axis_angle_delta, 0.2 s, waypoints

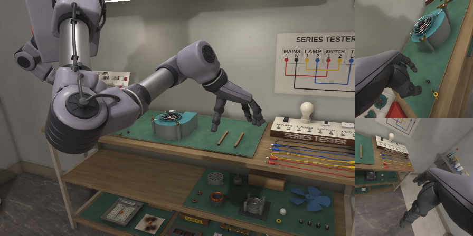R 380 -360 334, 0 0 -100, 100 0 0, 96, tips 15 -12 123, 26 105 124, 5 106 125, -16 106 122, -40 102 103. L 173 427 107, -1 15 -99, -98 -18 -2, 24, tips 15 -19 124, 23 -74 125, 5 -43 74, -11 -40 66, -27 -37 60. Base. Camera 14 -1007 667, 28 88 -38, 94 -33 -8

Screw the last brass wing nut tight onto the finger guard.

right position: 0.0 0.0 0.0; thumb: 0.0 0.0 0.0; index: 0.0 0.0 0.0; middle: 0.0 0.0 0.0; ring: 0.0 0.0 0.0; little: 0.0 0.0 0.0
left position: -2.9 0.6 -1.9; rotation: 0.25 0.02 0.97 11.9; gripper: 2.5; thumb: 0.0 0.0 0.0; index: 0.0 0.0 0.0; middle: 0.0 0.0 0.0; ring: 0.0 0.0 -0.1; little: 0.0 -0.1 0.0
